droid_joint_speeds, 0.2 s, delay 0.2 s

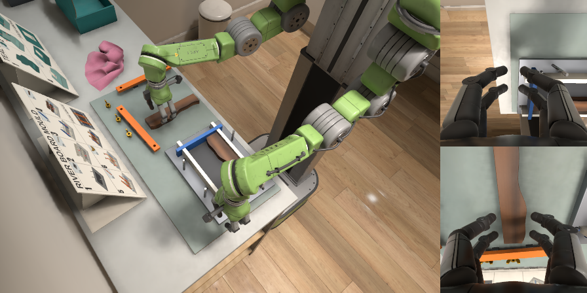R joints 11 -23 83 39 137 123 37, 480 -275 879, 0 0 -100, 2 100 0, 58, tips 18 -37 147, 18 37 147, -18 37 146, -18 -37 146. L joints -1 -2 75 35 128 138 -144, 550 189 947, 0 0 -100, -4 -100 0, 20, tips 19 18 147, 18 -18 147, -18 -18 146, -18 17 146. Torso joints 738. Base. Camera 794 357 1789, -37 -37 -85, -78 62 7

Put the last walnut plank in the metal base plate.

[0.00, 0.04, -0.17, 0.03, 0.09, -0.16, 0.09, 0.54, 0.000, 0.007, 0.000, 0.000, -0.005, 0.000, 0.000, -0.008, 0.000, 0.000, 0.008, 0.000, 0.00, 0.00, 0.00, 0.00, 0.00, 0.00, 0.00, 0.84, 0.000, 0.000, 0.000, 0.000, 0.000, 0.000, 0.000, 0.000, 0.000, 0.000, 0.000, 0.000, 0.000, 0.000, 0.000, 0.00]
